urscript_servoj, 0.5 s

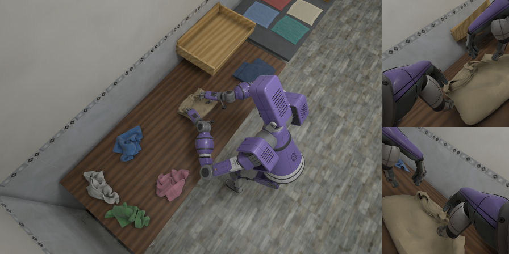R joints 80 41 -74 109 9 -50 64, 583 -52 93, 40 15 -90, 84 33 43, 40, tips 15 19 124, 21 74 125, 4 74 125, -12 75 121. L joints 58 40 -46 112 15 -50 40, 580 100 93, 40 -14 -91, -86 30 -42, 42, tips 15 -18 124, 21 -75 125, 4 -76 125, -13 -76 122. Torso joints 423. Base. Camera 126 714 1583, 24 -33 -91, -78 -63 2
servoj([1.3959, 0.7212, -1.2976, 1.9081, 0.1513, -0.8679, 1.1145]) # right
rq_move(149) # right
set_thumb([0.015, 0.019, 0.124]) # right
set_index([0.021, 0.074, 0.125]) # right
set_middle([0.004, 0.074, 0.125]) # right
set_ring([-0.012, 0.075, 0.121]) # right
servoj([1.0167, 0.6939, -0.7957, 1.9472, 0.2593, -0.8776, 0.7035]) # left
rq_move(143) # left
set_thumb([0.015, -0.018, 0.124]) # left
set_index([0.021, -0.075, 0.125]) # left
set_middle([0.004, -0.076, 0.125]) # left
set_ring([-0.013, -0.076, 0.122]) # left
set_torso([0.423])
set_base([0.000, 0.000, 0.0000])

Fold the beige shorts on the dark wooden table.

servoj([1.4405, 0.6860, -1.3224, 1.8425, 0.2603, -0.8773, 1.0590]) # right
rq_move(193) # right
set_thumb([0.015, 0.030, 0.124]) # right
set_index([0.021, 0.064, 0.125]) # right
set_middle([0.004, 0.064, 0.125]) # right
set_ring([-0.012, 0.066, 0.121]) # right
servoj([1.0724, 0.6507, -0.8270, 1.8835, 0.3166, -0.9354, 0.6697]) # left
rq_move(187) # left
set_thumb([0.015, -0.028, 0.124]) # left
set_index([0.021, -0.065, 0.125]) # left
set_middle([0.004, -0.065, 0.125]) # left
set_ring([-0.013, -0.065, 0.122]) # left
set_base([0.000, 0.000, -0.0001])
